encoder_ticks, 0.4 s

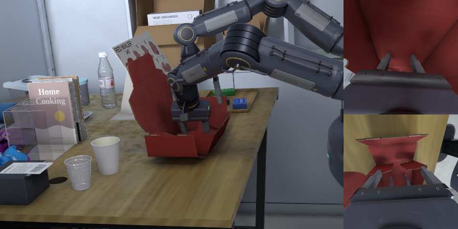R joints -3 52 18 62 -26 83 -64, 563 -114 845, -17 8 -98, -99 2 17, 110. L joints 2 63 34 71 -30 54 -59, 567 -34 768, -1 -43 -90, 100 -3 0, 55. Torso joints 387. Base. Camera 160 1603 1296, 27 -93 -26, -96 -25 -10
2019,2637,2255,2751,1747,2994,1318,110,2075,2763,2430,2856,1702,2662,1381,55,387,0,0,2048

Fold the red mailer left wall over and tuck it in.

2042,2598,2272,2862,1712,2884,1356,96,2074,2769,2425,2857,1698,2654,1385,55,386,0,0,2048
